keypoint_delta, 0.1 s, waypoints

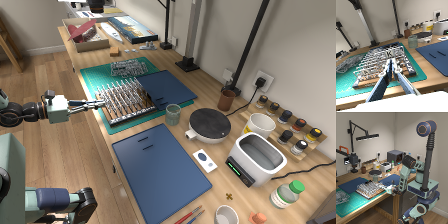R -258 468 535, 83 22 51, 53 0 -85, 3. Base. Camera 1338, 4 68 73, 100 -6 0

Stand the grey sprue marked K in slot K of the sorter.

R500511501501501495497501503 B500500500
